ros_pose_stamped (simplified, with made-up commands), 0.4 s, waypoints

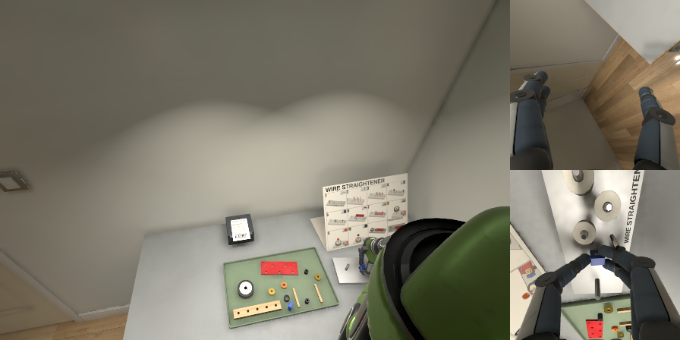R 318 -688 844, 2 4 -100, -89 46 0, 13, tips 0 -15 145, 12 13 146, -12 17 147. L 401 276 1037, 73 13 -67, -66 -12 -74, 126, tips 0 75 145, 12 -74 147, -12 -74 147. Base. Camera 105 -45 1771, 67 -39 -63, -51 -86 0
right_pose: {position: {x: 0.3176, y: -0.6875, z: 0.8439}, orientation: {x: -0.522, y: 0.853, z: 0.012, w: 0.018}}
right_gripper: {position: 0.0129}
right_thumb: {thumb_x: 0.0000, thumb_y: -0.0145, thumb_z: 0.1452}
right_index: {index_x: 0.0115, index_y: 0.0134, index_z: 0.1460}
right_middle: {middle_x: -0.0115, middle_y: 0.0175, middle_z: 0.1468}
left_pose: {position: {x: 0.4010, y: 0.2765, z: 1.0371}, orientation: {x: -0.700, y: 0.589, z: -0.262, w: 0.310}}
left_gripper: {position: 0.1261}
left_thumb: {thumb_x: 0.0000, thumb_y: 0.0752, thumb_z: 0.1454}
left_index: {index_x: 0.0115, index_y: -0.0741, index_z: 0.1465}
left_middle: {middle_x: -0.0115, middle_y: -0.0741, middle_z: 0.1465}
base: {forward: 0.0000, left: 0.0000, turn_left: 0.000}

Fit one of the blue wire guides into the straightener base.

right_pose: {position: {x: 0.3179, y: -0.6870, z: 0.8384}, orientation: {x: -0.521, y: 0.853, z: 0.012, w: 0.017}}
right_gripper: {position: 0.0086}
right_thumb: {thumb_x: 0.0000, thumb_y: -0.0129, thumb_z: 0.1446}
right_index: {index_x: 0.0115, index_y: 0.0125, index_z: 0.1460}
right_middle: {middle_x: -0.0115, middle_y: 0.0134, middle_z: 0.1458}
left_pose: {position: {x: 0.4010, y: 0.2763, z: 1.0371}, orientation: {x: -0.700, y: 0.588, z: -0.262, w: 0.309}}
base: {forward: 0.0001, left: 0.0001, turn_left: 0.000}
